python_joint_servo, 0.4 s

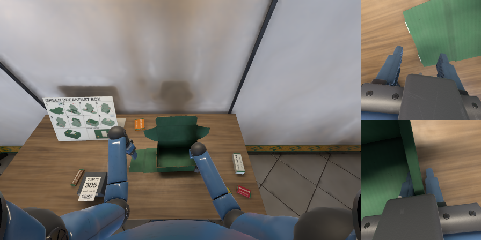R joints -20 2 89 -12 -77 19, 491 -109 22, 30 -10 -95, 3 -99 11, 19. L joints 11 7 96 0 -103 -37, 473 292 83, 0 0 -100, -44 -90 0, 61. Torso joints 761. Base. Camera 105 0 880, 62 0 -79, 0 -100 0
right.servo_j([-0.356, 0.034, 1.559, -0.202, -1.344, 0.325])
right.gripper.move(0.019)
left.servo_j([0.194, 0.128, 1.670, 0.002, -1.800, -0.643])
left.gripper.move(0.061)
torso.move(0.761)
base.move(0.000, 0.000, 0.000)

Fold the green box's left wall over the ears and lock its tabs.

right.servo_j([-0.362, 0.029, 1.551, -0.220, -1.324, 0.339])
right.gripper.move(0.018)
left.servo_j([0.321, 0.161, 1.563, 0.004, -1.725, -0.350])
base.move(0.000, 0.000, 0.001)
